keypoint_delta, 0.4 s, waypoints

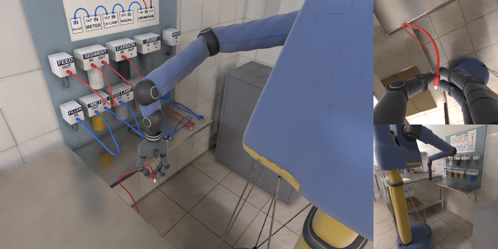R -106 760 724, -4 100 -5, 94 6 35, 7, tips 0 -14 176, 15 14 178, -15 17 178. Base. Camera 1644, 3 57 82, 100 -4 0

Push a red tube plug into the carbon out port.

R556434575507501517496499488t500514494i500488495m500488496 B500500500
